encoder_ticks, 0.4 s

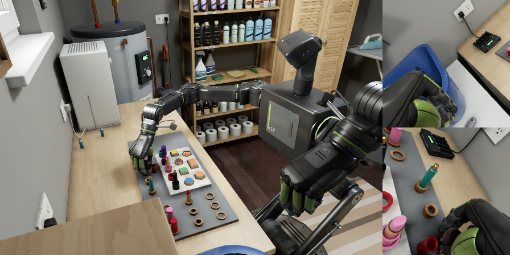R joints 87 40 -81 80 83 -59 4, 634 -157 37, 0 0 -100, 80 60 0, 13, tips 16 32 124, 24 62 125, 7 59 126, -10 40 66, -22 39 59. L joints 132 69 -87 84 97 -94 6, 478 420 304, 0 1 -100, -98 19 0, 0, tips 15 -41 123, 24 -49 125, 6 -50 125, -10 -41 61, -22 -40 55. Torso joints 339. Camera 786 659 674, -34 -80 -49, -91 41 -3
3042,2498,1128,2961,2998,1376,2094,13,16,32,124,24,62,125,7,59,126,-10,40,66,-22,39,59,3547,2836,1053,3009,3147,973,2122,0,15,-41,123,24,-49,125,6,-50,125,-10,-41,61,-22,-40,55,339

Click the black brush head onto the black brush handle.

3122,2474,1117,2990,3018,1323,2159,0,16,39,122,23,59,125,6,53,123,-10,40,60,-21,40,55,3545,2833,1060,3004,3145,968,2120,0,16,-44,123,23,-49,124,6,-49,124,-10,-41,61,-21,-40,55,337
